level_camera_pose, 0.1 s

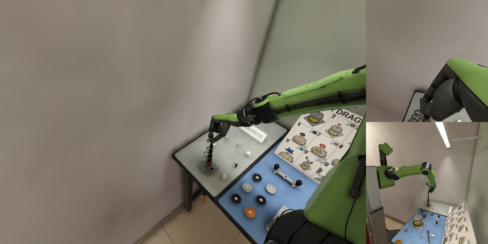R 100 513 433, -40 87 -29, -58 0 81, 0, tips 14 40 123, 18 46 123, 7 45 63, -11 43 56. Base. Head -27 44. Camera 711, -1 70 72, 100 1 0
R525628358460587471442500581000t500500500i500500500m500500500r500500500 B500500500 E500500

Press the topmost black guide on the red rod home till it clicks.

R526629359460587472442500582000t503514495i501490495
